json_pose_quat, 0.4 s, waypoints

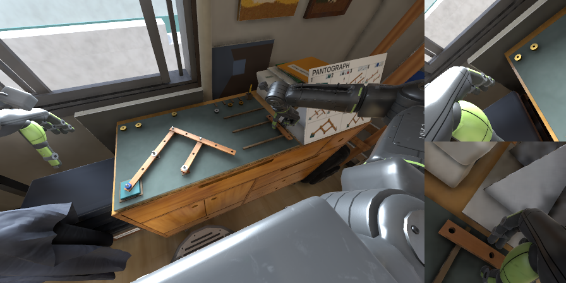R 417 -488 32, 0 0 -100, 0 -100 0, 34, tips 15 22 124, 23 71 125, 6 71 125, -10 40 66, -22 39 59. L 440 250 207, 0 0 -100, -100 0 0, 96, tips 15 12 123, 21 -106 124, 4 -106 125, -13 -107 122, -28 -104 102. Base. Head -21 51. Camera 92 -28 494, 59 -23 -78, -36 -93 0
{"right": {"position": [0.417, -0.488, 0.032], "rotation": [0.001, 1.000, -0.002, 0.001], "gripper": 0.034, "thumb": [0.015, 0.022, 0.124], "index": [0.023, 0.071, 0.125], "middle": [0.006, 0.071, 0.125], "ring": [-0.010, 0.040, 0.066], "little": [-0.022, 0.039, 0.059]}, "left": {"position": [0.440, 0.250, 0.207], "rotation": [0.001, 0.707, -0.708, 0.000], "gripper": 0.096, "thumb": [0.015, 0.012, 0.123], "index": [0.021, -0.106, 0.124], "middle": [0.004, -0.106, 0.125], "ring": [-0.013, -0.107, 0.122], "little": [-0.028, -0.104, 0.102]}, "base": [0.000, 0.000, 0.000], "head": [-0.372, 0.890]}

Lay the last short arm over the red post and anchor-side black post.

{"right": {"position": [0.417, -0.487, 0.032], "gripper": 0.023, "thumb": [0.015, 0.027, 0.124], "index": [0.023, 0.066, 0.125], "middle": [0.006, 0.066, 0.125], "little": [-0.021, 0.039, 0.059]}, "head": [-0.370, 0.891]}
